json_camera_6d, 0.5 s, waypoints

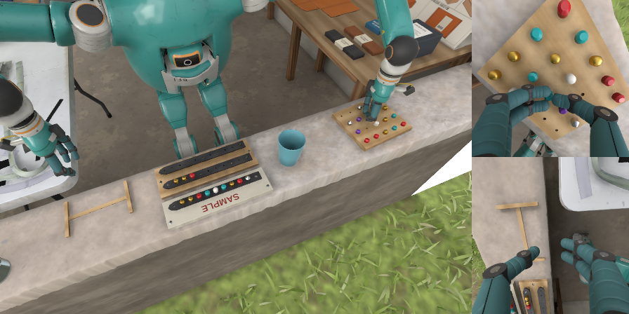R -432 19 693, 6 56 83, -35 -76 54, 33, tips 0 -25 145, 12 24 146, -12 24 147. L 431 -137 865, 5 56 83, -29 80 -53, 2, tips 0 11 130, 12 -8 131, -12 -8 131. Base. Camera 679, -5 -57 -82
{"right": {"position": [-0.432, 0.019, 0.693], "rotation": [-0.934, 0.325, -0.151, -0.353, -0.762, 0.543], "gripper": 0.033, "thumb": [0.000, -0.025, 0.145], "index": [0.012, 0.024, 0.146], "middle": [-0.012, 0.024, 0.147]}, "left": {"position": [0.431, -0.137, 0.865], "rotation": [0.957, 0.212, -0.200, -0.288, 0.799, -0.528], "gripper": 0.002, "thumb": [0.000, 0.011, 0.130], "index": [0.012, -0.008, 0.131], "middle": [-0.012, -0.008, 0.131]}, "base": [0.000, 0.000, 0.000]}

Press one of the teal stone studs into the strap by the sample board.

{"right": {"position": [-0.433, 0.018, 0.693], "rotation": [-0.934, 0.325, -0.151, -0.353, -0.762, 0.543], "gripper": 0.033, "thumb": [0.000, -0.026, 0.145], "index": [0.012, 0.024, 0.146], "middle": [-0.012, 0.024, 0.147]}, "left": {"position": [0.387, -0.149, 0.820], "rotation": [0.958, 0.208, -0.199, -0.284, 0.799, -0.530], "gripper": 0.000, "thumb": [0.000, 0.008, 0.129], "index": [0.012, -0.006, 0.130], "middle": [-0.012, -0.006, 0.130]}, "base": [0.000, 0.000, 0.000]}
